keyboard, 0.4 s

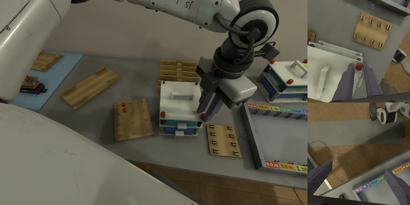R 497 276 -51, 0 100 0, -69 0 72, 128. L 152 357 240, 0 100 0, 38 0 -93, 22. Base. Head 29 52. Camera 494, 0 78 62, 100 0 0

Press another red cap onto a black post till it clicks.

L> r10
